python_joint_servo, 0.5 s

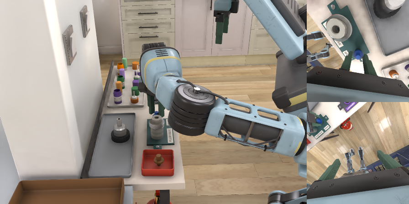R joints 163 31 -82 96 -52 111 -105, 412 -132 1131, 0 0 -100, 0 -100 0, 110. L joints 137 15 -93 75 -78 94 -50, 583 64 908, -1 1 -100, 94 -34 -1, 31. Torso joints 286. Base. Camera 255 940 1477, 31 -81 -49, -94 -34 -3
right.servo_j([2.844, 0.537, -1.433, 1.678, -0.905, 1.941, -1.828])
right.gripper.move(0.110)
left.servo_j([2.396, 0.270, -1.623, 1.310, -1.362, 1.642, -0.880])
left.gripper.move(0.031)
torso.move(0.286)
base.move(0.000, 0.000, 0.000)

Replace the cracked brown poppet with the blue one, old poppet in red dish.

left.servo_j([2.400, 0.271, -1.623, 1.315, -1.367, 1.641, -0.876])
left.gripper.move(0.009)
